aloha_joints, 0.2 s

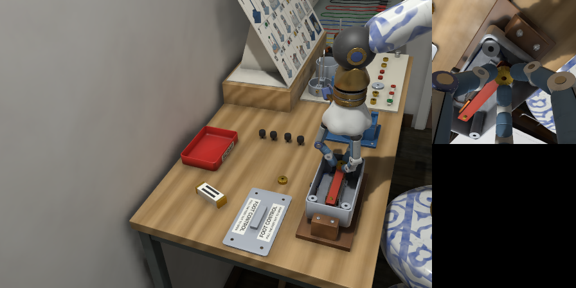R joints -28 -11 -15 131 -4 60 -172, 326 53 82, 0 0 -100, -99 -13 0, 17, tips 0 -16 146, 14 8 146, -14 8 146. Torso joints 415. Base. Camera 235 748 638, 39 -71 -59, -90 -42 -10
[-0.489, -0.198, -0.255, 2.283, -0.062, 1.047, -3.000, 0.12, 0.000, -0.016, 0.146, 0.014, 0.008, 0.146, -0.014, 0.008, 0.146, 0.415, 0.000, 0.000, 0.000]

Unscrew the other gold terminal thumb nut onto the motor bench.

[-0.468, -0.198, -0.236, 2.281, -0.058, 1.050, -2.855, 0.13, 0.000, -0.017, 0.146, 0.015, 0.008, 0.146, -0.015, 0.008, 0.146, 0.415, 0.000, 0.000, 0.000]
